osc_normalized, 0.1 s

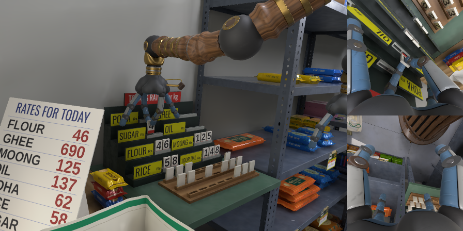R 399 79 181, 0 0 -100, 0 100 0, 195, tips 0 -110 179, 109 0 179, 0 109 179, -109 0 179. L 648 720 194, 0 0 -100, -86 -50 0, 3, tips 0 11 179, 135 0 167, 0 -11 180, -127 0 172. Base. Camera -397 847 436, 96 -20 -20, -19 -98 7

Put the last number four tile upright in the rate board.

[0.002, 0.001, -0.001, 0.000, 0.000, 0.000, -1.00, 0.000, 0.000, 0.000, 0.000, 0.000, 0.000, 0.000, 0.000, 0.000, 0.000, 0.000, 0.000, 0.002, 0.001, -0.009, -0.013, 0.001, -0.001, 1.00, 0.000, 0.000, 0.000, 0.000, 0.000, 0.000, 0.000, 0.000, 0.000, 0.000, 0.000, 0.000, 0.000, 0.000, 0.000]
